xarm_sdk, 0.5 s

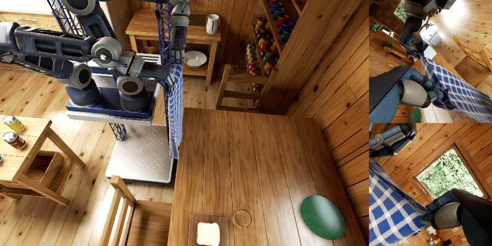R 389 352 661, 1 42 -91, 1 91 42, 0, tips 12 31 105, 19 43 106, 3 42 107, -11 39 102. L 236 354 662, 0 0 -100, -100 -7 1, 0, tips 17 -31 104, 19 -44 106, 4 -42 106, -10 -39 103. Camera 866 434 1116, -59 -3 -81, -9 100 2
right.set_servo_cartesian([388.9, 351.9, 660.8, 155.1, 0.3, 179.5])
right.set_gripper_position(0)
right.move_thumb(12.3, 31.0, 105.1)
right.move_index(18.6, 42.7, 105.7)
right.move_middle(3.0, 41.6, 106.8)
right.move_ring(-10.8, 39.4, 102.5)
left.set_servo_cartesian([235.6, 353.8, 661.8, 179.7, -0.1, -85.8])
left.set_gripper_position(0)
left.move_thumb(16.7, -31.3, 104.3)
left.move_index(18.5, -43.6, 106.0)
left.move_middle(4.2, -41.6, 106.1)
left.move_ring(-10.3, -38.6, 102.6)

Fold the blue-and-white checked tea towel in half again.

right.set_servo_cartesian([391.2, 351.5, 664.2, 154.8, 0.0, 179.7])
right.move_thumb(20.0, 74.3, 75.7)
right.move_index(13.6, 15.3, 88.6)
right.move_middle(5.0, 25.2, 96.5)
right.move_ring(-10.3, 38.5, 102.6)
left.set_servo_cartesian([235.3, 354.7, 664.1, 179.8, -0.1, -85.9])
left.move_thumb(19.2, -72.1, 77.2)
left.move_index(13.7, -15.2, 88.8)
left.move_middle(4.4, -28.1, 97.3)
left.move_ring(-10.2, -39.1, 102.3)
